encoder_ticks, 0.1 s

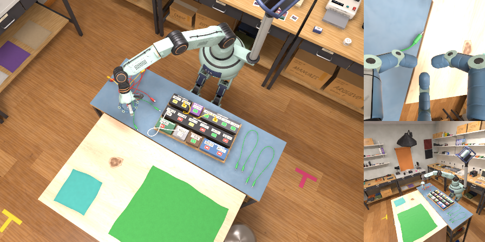R joints 29 52 47 37 69 -33, 663 -228 122, 36 37 -86, 93 -19 31, 24, tips 0 -20 133, 17 10 133, -18 10 133. Torso joints 255. Base. Camera 1095 351 1626, -34 -18 -92, -52 85 2
2377,2635,2581,2469,2833,1672,24,0,-20,133,17,10,133,-18,10,133,255,0,0,2048

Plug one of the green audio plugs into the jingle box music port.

2372,2713,2530,2508,2837,1658,24,0,-21,133,18,10,133,-18,10,133,255,0,0,2048
